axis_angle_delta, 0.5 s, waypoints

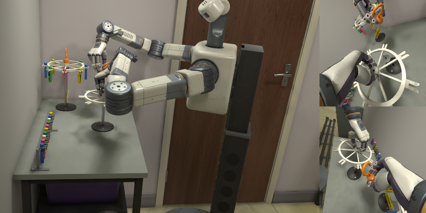R 596 -77 265, -21 5 -98, 20 98 1, 21, tips 15 28 124, 24 65 125, 6 64 125, -10 43 56, -22 42 51. L 505 90 206, 0 0 -100, -93 37 0, 23, tips 16 -27 124, 24 -65 126, 6 -67 125, -10 -43 56, -22 -41 51. Base. Camera -23 1523 748, 17 -92 -36, -97 -22 10

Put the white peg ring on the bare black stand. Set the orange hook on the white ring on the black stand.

right position: -1.1 -0.8 1.8; rotation: 0.05 0.94 -0.34 5.3; gripper: 0.6; thumb: 0.0 1.3 -0.4; index: -0.1 -0.6 -0.2; middle: -0.1 -0.8 -0.3; ring: 0.0 0.0 0.0; little: 0.0 0.0 0.0
left position: 3.0 -6.5 -1.1; rotation: -0.20 -0.40 -0.90 0.9; gripper: 0.9; thumb: 0.2 -2.1 -0.6; index: -0.2 1.0 -0.3; middle: 0.0 0.9 -0.3; ring: -0.1 0.0 0.0; little: 0.0 0.0 0.0
base: 0.0 0.0 0.0
